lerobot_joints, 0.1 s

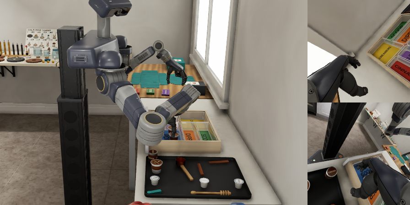R joints 53 71 -88 108 108 -86 -73, 316 -117 902, 1 1 -100, -61 79 0, 61, tips 14 9 124, 24 85 125, 7 85 125, -10 40 66, -21 39 60. L joints 93 62 -58 106 77 -90 -15, 397 421 982, 0 0 -100, -97 26 0, 70, tips 15 -4 124, 24 -89 126, 6 -89 125, -10 -40 66, -21 -39 60. Torso joints 540. Base. Camera 211 -1525 1531, 3 94 -33, 100 -2 2
{"right_j1.pos": 53.1, "right_j2.pos": 71.2, "right_j3.pos": -88.0, "right_j4.pos": 108.4, "right_j5.pos": 107.9, "right_j6.pos": -86.3, "right_j7.pos": -73.0, "right_grip.pos": 63, "right_thumb_x.pos": 14.5, "right_thumb_y.pos": 8.9, "right_thumb_z.pos": 124.0, "right_index_x.pos": 23.8, "right_index_y.pos": 84.8, "right_index_z.pos": 125.3, "right_middle_x.pos": 6.5, "right_middle_y.pos": 84.7, "right_middle_z.pos": 125.4, "right_ring_x.pos": -9.9, "right_ring_y.pos": 39.9, "right_ring_z.pos": 66.4, "right_little_x.pos": -21.4, "right_little_y.pos": 39.2, "right_little_z.pos": 59.6, "left_j1.pos": 93.3, "left_j2.pos": 61.8, "left_j3.pos": -58.0, "left_j4.pos": 105.7, "left_j5.pos": 77.3, "left_j6.pos": -89.6, "left_j7.pos": -14.9, "left_grip.pos": 73, "left_thumb_x.pos": 15.0, "left_thumb_y.pos": -3.9, "left_thumb_z.pos": 124.5, "left_index_x.pos": 24.0, "left_index_y.pos": -89.3, "left_index_z.pos": 125.7, "left_middle_x.pos": 6.3, "left_middle_y.pos": -89.4, "left_middle_z.pos": 125.3, "left_ring_x.pos": -9.6, "left_ring_y.pos": -40.3, "left_ring_z.pos": 66.0, "left_little_x.pos": -21.4, "left_little_y.pos": -39.4, "left_little_z.pos": 59.5, "t1.pos": 540.5, "forward.pos": 0.0, "left.pos": 0.0, "turn_left.pos": 0.0}

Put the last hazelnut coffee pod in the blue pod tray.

{"right_j1.pos": 65.1, "right_j2.pos": 71.1, "right_j3.pos": -89.5, "right_j4.pos": 112.1, "right_j5.pos": 108.8, "right_j6.pos": -89.3, "right_j7.pos": -77.5, "right_grip.pos": 64, "right_thumb_x.pos": 14.5, "right_thumb_y.pos": 8.6, "right_thumb_z.pos": 123.9, "right_index_x.pos": 23.8, "right_index_y.pos": 85.0, "right_index_z.pos": 125.3, "right_middle_x.pos": 6.5, "right_middle_y.pos": 84.5, "right_middle_z.pos": 125.4, "right_ring_x.pos": -9.9, "right_ring_y.pos": 40.1, "right_ring_z.pos": 66.3, "right_little_x.pos": -21.2, "right_little_y.pos": 39.2, "right_little_z.pos": 59.4, "left_j1.pos": 93.3, "left_j2.pos": 61.8, "left_j3.pos": -58.0, "left_j4.pos": 105.8, "left_j5.pos": 77.2, "left_j6.pos": -89.6, "left_j7.pos": -14.9, "left_grip.pos": 74, "left_thumb_x.pos": 15.1, "left_thumb_y.pos": -3.8, "left_thumb_z.pos": 124.4, "left_index_x.pos": 24.0, "left_index_y.pos": -89.5, "left_index_z.pos": 125.7, "left_middle_x.pos": 6.2, "left_middle_y.pos": -89.9, "left_middle_z.pos": 125.2, "left_ring_x.pos": -9.7, "left_ring_y.pos": -40.4, "left_ring_z.pos": 66.2, "left_little_x.pos": -21.2, "left_little_y.pos": -39.4, "left_little_z.pos": 59.5, "t1.pos": 541.2, "forward.pos": -0.2, "left.pos": 0.1, "turn_left.pos": 0.0}
